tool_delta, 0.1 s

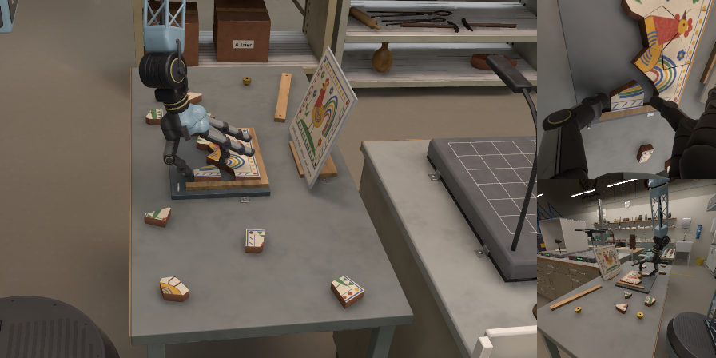R -98 956 1388, 33 94 6, 93 -33 16, 70, tips 0 -43 175, 30 126 155, 0 51 178, -30 125 157. Base. Camera 1013, 4 58 81, 100 -7 0

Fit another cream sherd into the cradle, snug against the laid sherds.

R500502501500500500499t500500500m500500500r500503497
